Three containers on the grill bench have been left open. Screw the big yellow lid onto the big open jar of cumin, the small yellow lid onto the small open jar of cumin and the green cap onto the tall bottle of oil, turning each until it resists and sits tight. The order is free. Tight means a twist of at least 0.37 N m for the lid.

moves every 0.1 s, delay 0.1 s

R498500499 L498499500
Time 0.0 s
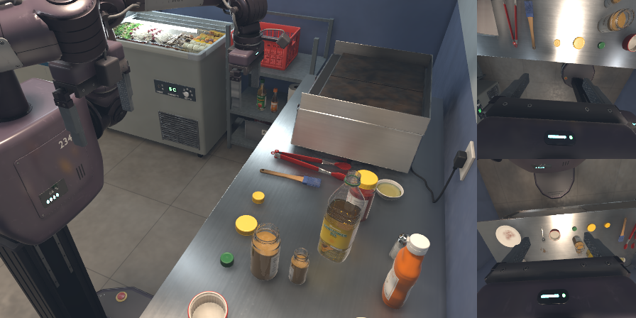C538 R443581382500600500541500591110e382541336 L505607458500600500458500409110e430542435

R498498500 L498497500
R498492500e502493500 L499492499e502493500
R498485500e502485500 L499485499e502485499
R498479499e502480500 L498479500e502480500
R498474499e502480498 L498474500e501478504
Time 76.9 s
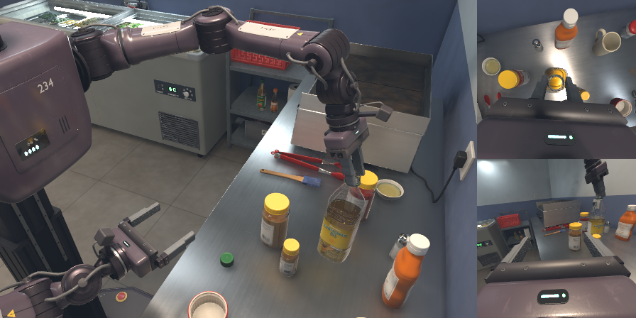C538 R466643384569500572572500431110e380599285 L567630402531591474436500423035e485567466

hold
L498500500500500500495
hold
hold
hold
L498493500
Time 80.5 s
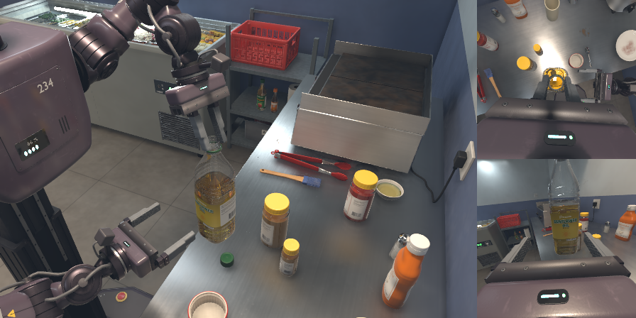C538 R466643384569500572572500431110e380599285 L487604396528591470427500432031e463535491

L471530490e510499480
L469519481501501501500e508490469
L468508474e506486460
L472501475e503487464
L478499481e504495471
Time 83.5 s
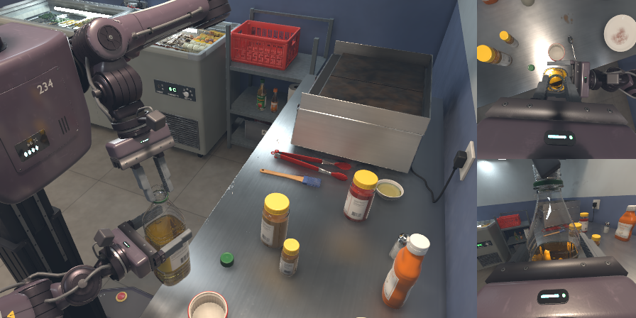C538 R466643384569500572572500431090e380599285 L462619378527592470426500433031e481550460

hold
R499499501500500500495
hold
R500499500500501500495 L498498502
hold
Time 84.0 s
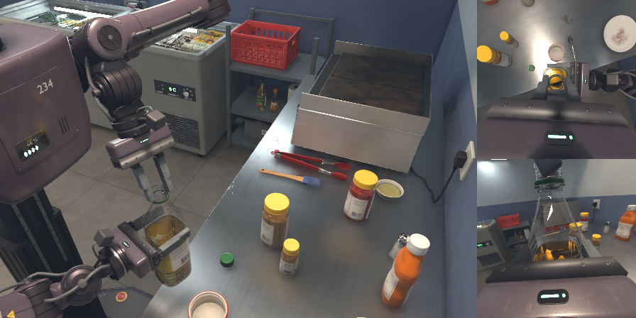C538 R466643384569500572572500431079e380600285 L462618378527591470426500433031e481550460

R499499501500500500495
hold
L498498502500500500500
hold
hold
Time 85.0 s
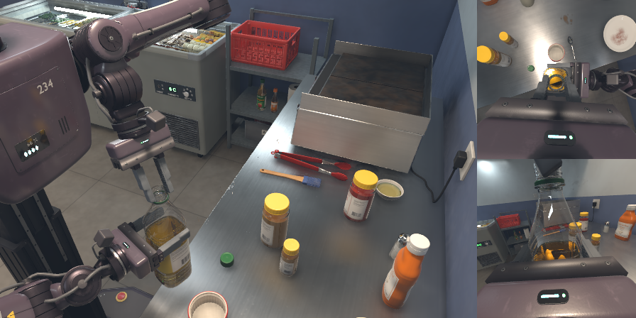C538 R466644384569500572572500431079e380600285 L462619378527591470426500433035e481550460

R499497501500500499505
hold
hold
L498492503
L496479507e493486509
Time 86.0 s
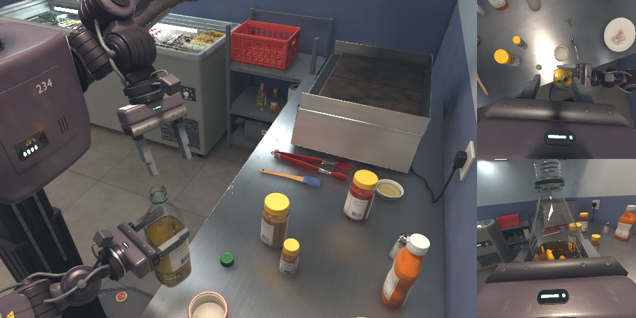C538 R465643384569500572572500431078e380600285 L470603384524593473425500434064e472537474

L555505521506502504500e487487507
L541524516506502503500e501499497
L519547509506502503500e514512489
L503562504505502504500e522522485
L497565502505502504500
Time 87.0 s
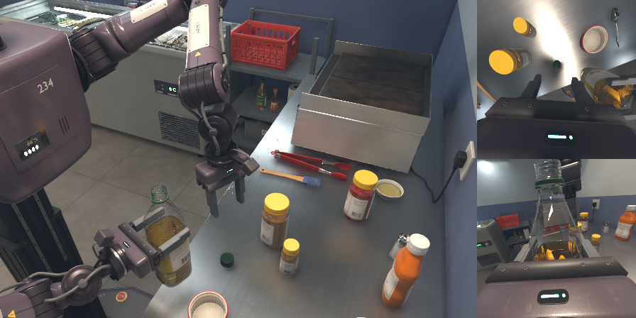C538 R466643384570500572572500430078e380600285 L494647394507600493420501441061e480548467

L497561502504502504500e513536476
L498552502503502503500e511539481
L498540501e508533489
L498524501500500500500e504520493
L498509502500500500500e501508495
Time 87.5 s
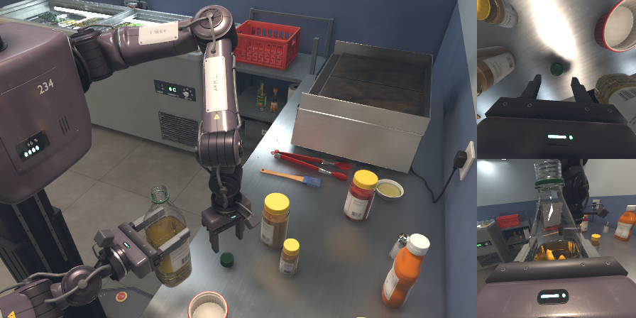C538 R466643384570500572572500430078e380599285 L493678394500600500418500443061e486566456

Le500502498
hold
hold
hold
hold
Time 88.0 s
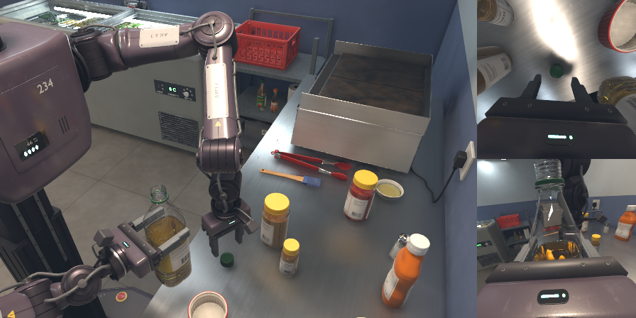C538 R466643384570500572572500430078e380600285 L493680395500600500418500443061e486568456

L500499500
hold
L499499501
hold
hold
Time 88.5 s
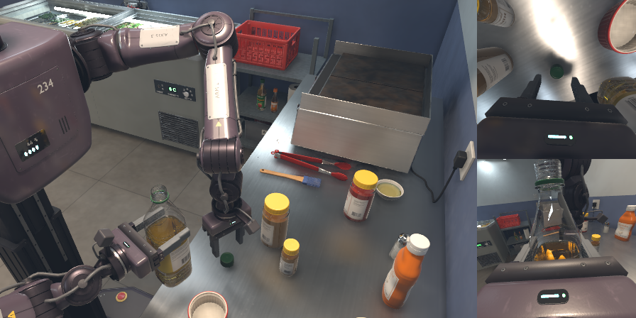C538 R466643384569500572572500431078e380600285 L494680394500600500418500443061e486568455

L499508501
L499516501
L498522501
L499524501e502522497
L499522501e501522496
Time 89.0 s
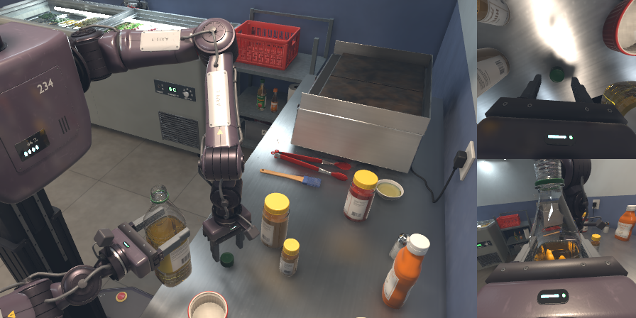C538 R466643384570500572572500430078e380600285 L493688394500600500418500443061e487575454

L499516501e500515495
L499507501
L498501501
hold
L499499501500500500493
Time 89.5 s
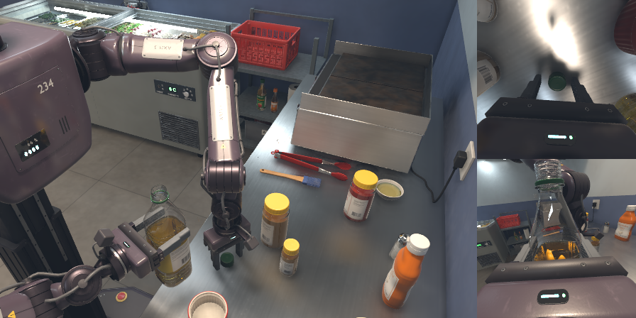C538 R466643384570500572572500430078e380600285 L493694395500600500418500443061e487578453

hold
hold
L499499500500500500493
hold
L499499501500500500493
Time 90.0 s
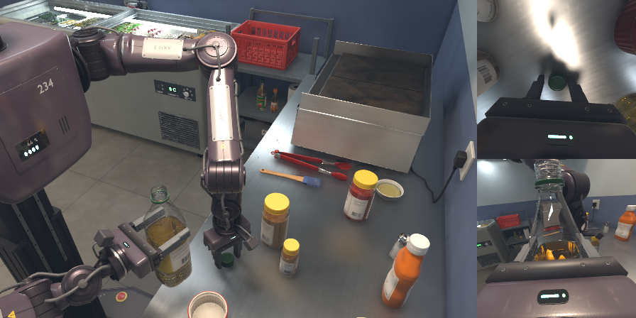C538 R466643384569500572572500431078e380600285 L493694394500600500418500443048e487578453

hold
L499499501500500500493
hold
L499499501500500500493
hold
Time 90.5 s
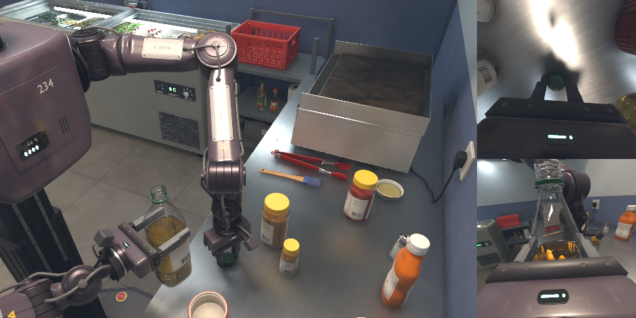C538 R466643384569500572572500431078e380600285 L493694394500600500418500443036e487578453

hold
hold
hold
L499486501
L499471500499500499500
L499457500
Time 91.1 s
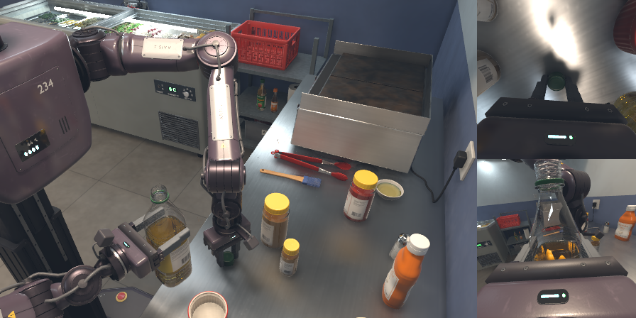C538 R466643384569500572572500431078e380600285 L493692394500600500418500443035e487577454

L499447501499501499500e497471514
L499442501499501499500e495467514
L499441501498501498500e493469515
L499441500e492472514
L499440500498501499500e490472512
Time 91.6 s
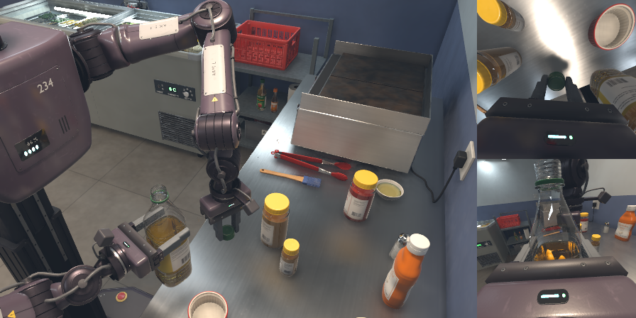C538 R466643384569500572572500431078e380600285 L494660394503600497417501445035e484558465

L499441500498501499500e489473512
L499441500498501498500e488473509
L499441501498501498500e483467506
L499440500498501499500e478462504
L499441500498501499500e477464502
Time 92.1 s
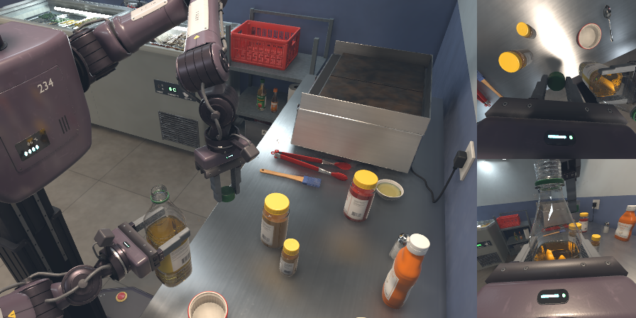C538 R466643384569500572572500431078e380600285 L494631394506600493416501446035e477545471

L498441499498501499500e475465501
L491445496498501498500e476471500
L482452492498501498500e476474498
L466471486498501499500e481480496
L451489480497501499500e490489494
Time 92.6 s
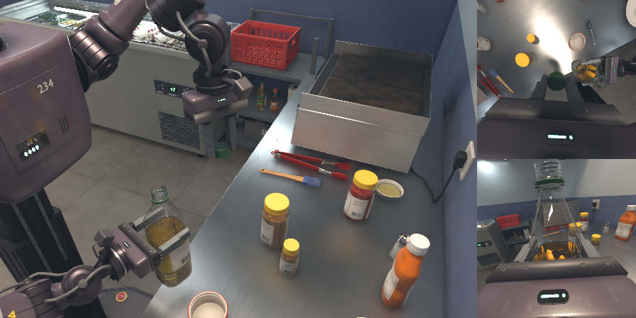C538 R466643384569500572572500431078e380600285 L488599391508599488415501447035e461525473

L445499477497501499500
L447503478497501499500
L459517483498501499500
L473530489498501500500
L486531495498501500500
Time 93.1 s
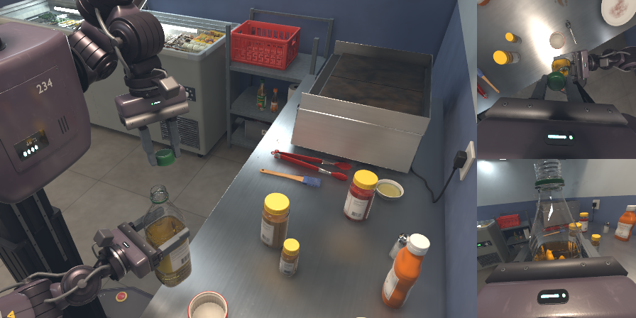C538 R466643384570500572572500430078e380600285 L464601381511598484414501449035e461523468

L496524500498501500500
L498513502
hold
hold
hold
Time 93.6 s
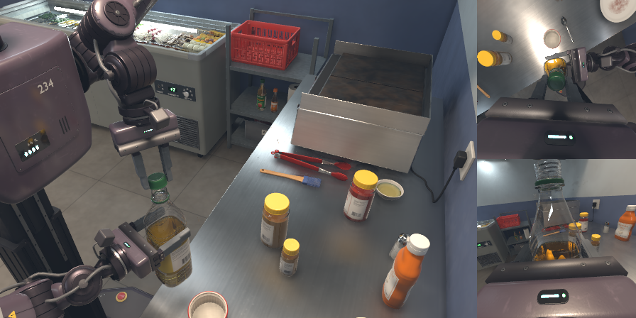C538 R466643384569500572572500431078e380600285 L461612380510598482413500450035e466527465

hold
L500499501
L500501501
L500505502
L499506502
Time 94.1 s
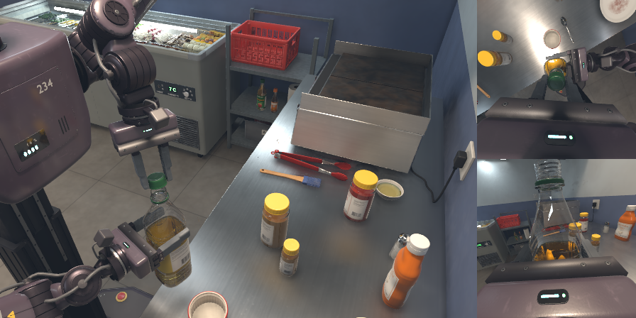C538 R466643384570500572572500430078e380600285 L461612379510598482413500450035e466528465

L498505502
L499503500
L500501498
L501500498502500501500
L500501500507500504500
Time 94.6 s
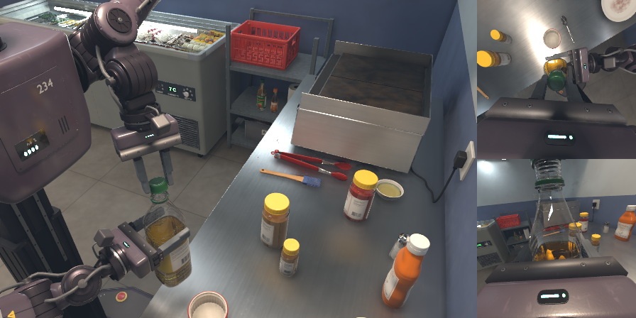C538 R466643384570500572572500430078e380600285 L461614379510598482413500450035e467528464

L499501500511500506500
L499502500512499507500
L499502501509499505500
L499502502
hold
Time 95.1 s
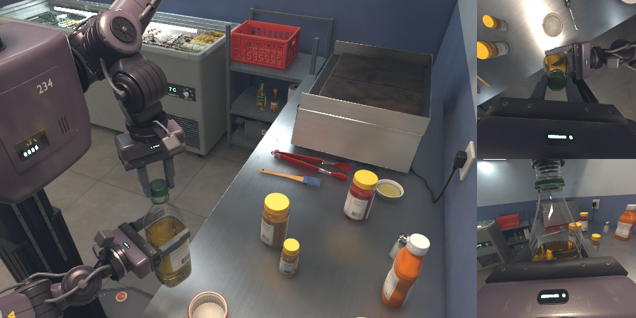C538 R466643384570500572572501430078e380600285 L461616378500600500414500449035e466527453

L499500504
hold
hold
hold
L499503501
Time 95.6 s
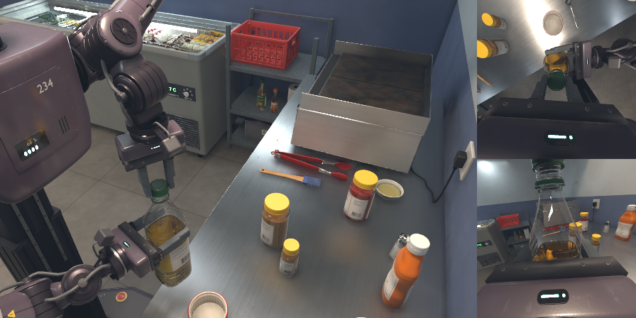C538 R466643384569500572572500431078e380600285 L461616379500600500414500449035e466528453

L499506502500503500500
L499505502500514500500
L499502502500527500500e495495497
L499500502500540499500
L499499501500549499500
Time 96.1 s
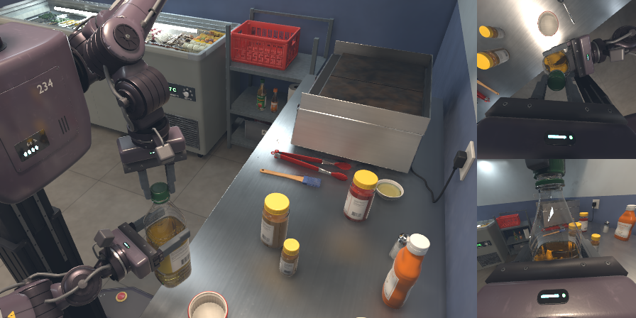C538 R466644384570500572572500430078e380600285 L461618379499600500405499469035e466527453

L499500501500552499500e489490497
L499500501500552499500
L499500502499552499500
L500500502499553500500e489490497
L500500502500553500500
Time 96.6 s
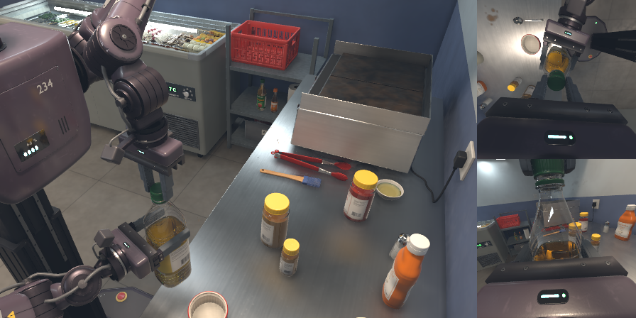C538 R466643384570500572572500430078e380600285 L461618379500600500420500560035e461522453

L499500501500552499500
L499500501500552499500e486492495
L500500501500553499500
L500499501499553499500e496497497
L500499502499552499500e503501498
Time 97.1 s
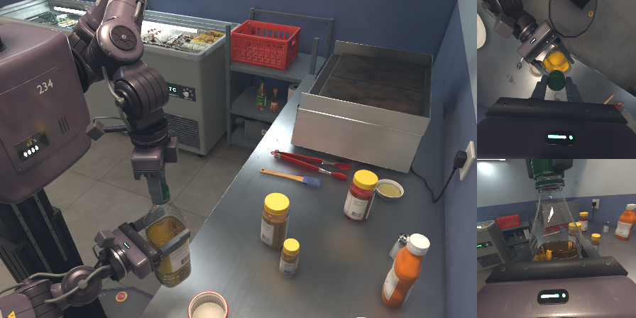C538 R466643384570500572572501430078e380600285 L461618379499600500519500598035e453517452

L500500502500552500500e501501497
L500500501500553500500e500501496
L500500501500553499500e500500496
L499500501500553499500e503502498
L499500501500552499500
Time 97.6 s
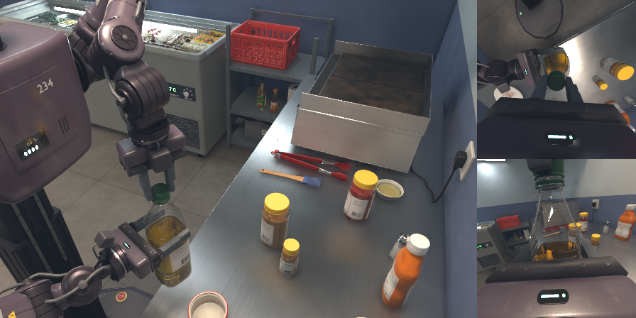C538 R466643384570499572572501430078e380600285 L461618379499600500593501537035e454517452

L500500501500552499500e500501497
L500500501499553500500
L500500501499553500500e501501498
L499499501500553499500e501500497
L499500501500552499500e503502497
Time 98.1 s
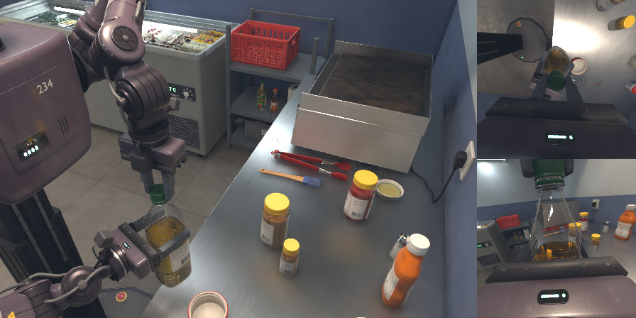C538 R466643384570500572572500430078e380600285 L461619379499600500587501450035e453517452

L499500501499552500500
L499500501499552500500e500500498
L499500501499546499500
L498500501500538500500
L498500501500523500500
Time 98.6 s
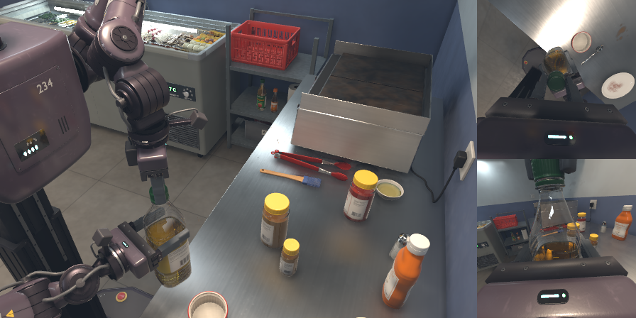C538 R466643384572500570570499428078e380600285 L462619379500600500508500400036e452516451

hold
L499499502500504500504
hold
L499500502500504500500
L499500501500505500500
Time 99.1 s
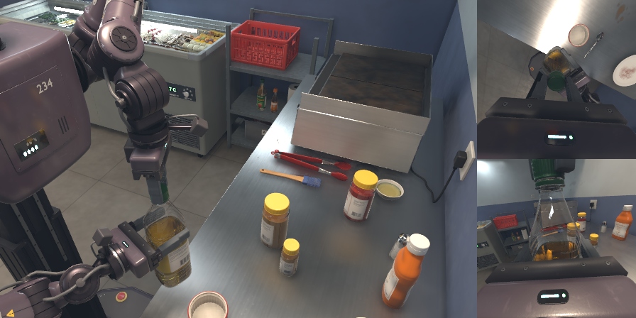C538 R466643384571500570570500429078e380600285 L461619379500600500496500400036e452516451

hold
hold
hold
hold
hold
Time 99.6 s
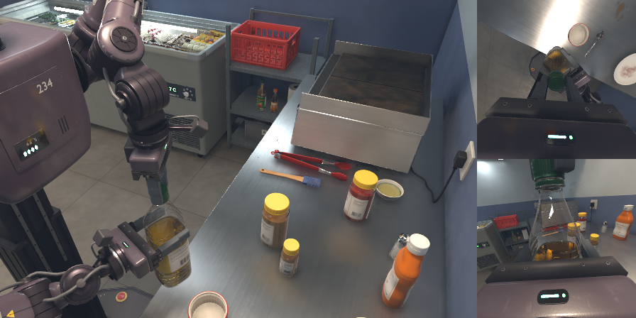C538 R466643384571500570570500429078e380600285 L461619379500600500494500400036e451516451

L498500503
hold
hold
hold
L498501502500511500500
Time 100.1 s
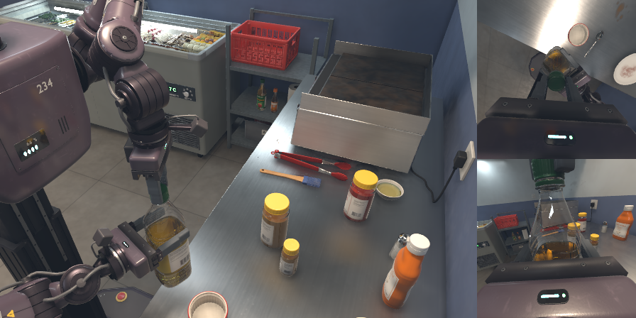C538 R466643384571500570570500429078e380600285 L461619379500600500494500400036e452516451

L498501502500520500500
L499501502500523500500
L500501502500521500500
L499501502500515500500
hold
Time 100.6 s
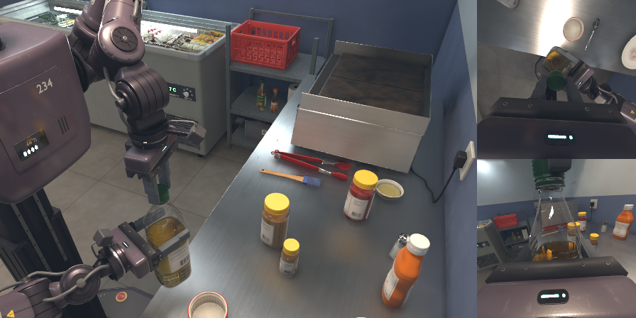C538 R466644384571500570570500429078e380600285 L461619379500600500467500406036e450515451

hold
L498501503501510500500
L498501503500519500500
L498501502500523500500e488494494
L498501502500522500500e470487486
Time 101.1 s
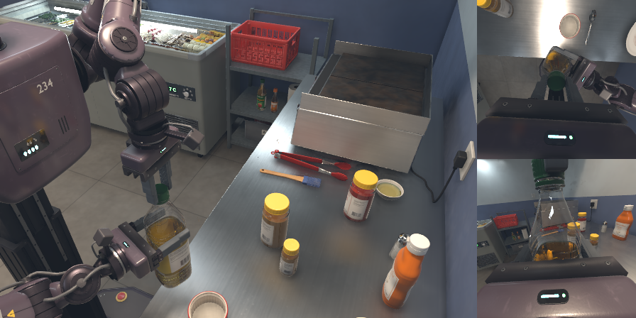C538 R466644384571500570570500429078e380600285 L461619379500600500452500412036e448514451

L498501502500515500500e472489487
L499500502
hold
hold
L500501502500502499490
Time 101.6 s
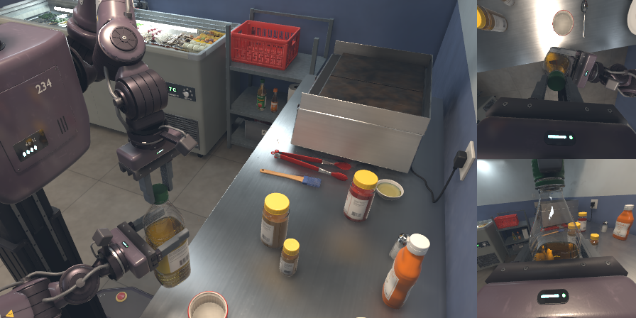C538 R466643384571500571571500429078e380600285 L461619379499600500436499423036e439510448

hold
hold
hold
hold
hold
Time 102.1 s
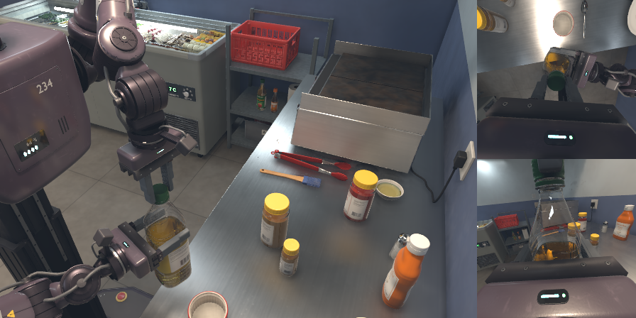C538 R466643384571500571571500429078e380600285 L461619379500600500436500423035e439510448

hold
R497498502500493500500
R496498503500488500500
R496497504500486500500
R496497504501486500500
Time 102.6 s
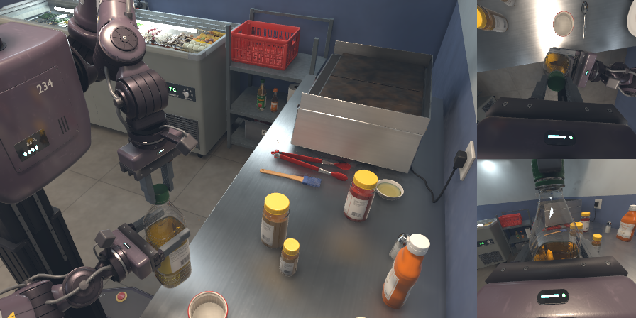C538 R465644384565501576576500435078e381598284 L461619379500600499437500422036e439510448

R497497503501490500500
hold
hold
R497497502500496499532
hold
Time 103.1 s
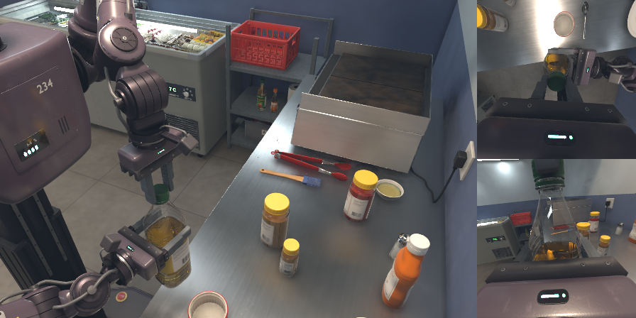C538 R465644385559500581581500441078e382597284 L461619379500600499438500422035e439510448

hold
hold
R498500501500496500500
L500496501500500500500
hold
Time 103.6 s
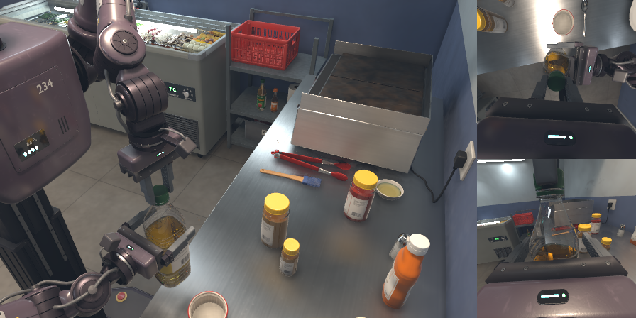C538 R465643385557500582582500443110e382596284 L461620379500600500435500424035e439510447

R499501502
L500496502
L503496508500496500500
L507495515500492500500e508502512
L512495522500488500500e516505521
